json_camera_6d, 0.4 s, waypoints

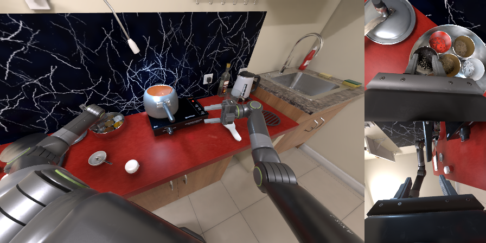R 116 -30 569, -99 11 5, 12 75 66, 65. L -541 33 780, -49 38 79, 54 -57 61, 33. Camera 1417, 0 -73 -68
{"right": {"position": [0.116, -0.030, 0.569], "rotation": [-0.032, -0.657, 0.753, 0.118, 0.746, 0.655], "gripper": 0.065}, "left": {"position": [-0.541, 0.033, 0.780], "rotation": [-0.686, -0.724, -0.073, 0.541, -0.575, 0.614], "gripper": 0.033}}

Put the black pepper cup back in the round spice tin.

{"right": {"position": [0.116, -0.030, 0.569], "rotation": [-0.031, -0.658, 0.753, 0.123, 0.745, 0.656], "gripper": 0.065}, "left": {"position": [-0.541, 0.048, 0.795], "rotation": [-0.686, -0.725, -0.057, 0.548, -0.567, 0.614], "gripper": 0.045}}
